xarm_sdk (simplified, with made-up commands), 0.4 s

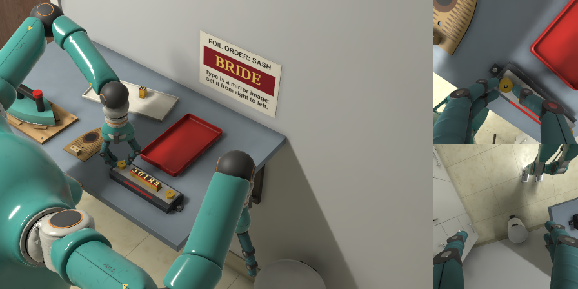R 351 -396 220, 0 0 -100, 0 100 0, 126, tips 0 -75 146, 12 74 147, -12 74 147. L 367 113 58, -1 0 -100, 80 -60 -1, 21, tips 0 20 146, 12 -19 147, -12 -19 146. Base. Camera -139 -946 1207, 46 57 -68, 80 -61 3
right.set_servo_cartesian([351.1, -395.7, 220.1, -180.0, -0.2, 180.0])
right.set_gripper_position(850)
right.move_thumb(0.0, -74.9, 145.6)
right.move_index(11.5, 73.6, 146.7)
right.move_middle(-11.5, 73.6, 146.7)
left.set_servo_cartesian([367.0, 112.8, 57.9, -179.4, 0.2, 53.0])
left.set_gripper_position(144)
left.move_thumb(0.0, 19.6, 145.6)
left.move_index(11.5, -19.1, 146.9)
left.move_middle(-11.5, -18.8, 146.4)
base.move(0.0, 0.0, 0.0)

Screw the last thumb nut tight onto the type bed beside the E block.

right.set_servo_cartesian([351.1, -395.9, 220.1, -180.0, -0.2, 180.0])
left.set_servo_cartesian([367.7, 113.5, 58.2, -179.6, -0.3, 107.6])
left.move_thumb(0.0, 19.0, 145.4)
left.move_index(11.5, -19.0, 146.9)
left.move_middle(-11.5, -18.4, 146.3)
base.move(-0.1, -0.1, 0.0)
